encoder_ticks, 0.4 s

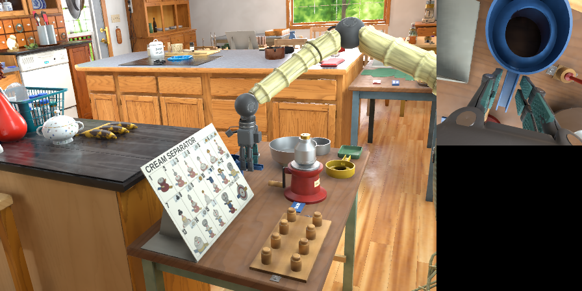R joints 115 23 48 90 -63 -62 49, 814 -78 77, 0 0 -100, 4 -100 0, 38. Torso joints 527. Base. Camera 206 1205 668, 47 -82 -34, -88 -48 -7
3362,2304,2597,3073,1332,1348,2608,38,527,0,0,2048

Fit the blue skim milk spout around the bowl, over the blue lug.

3362,2303,2595,3072,1334,1351,2606,0,527,0,0,2048
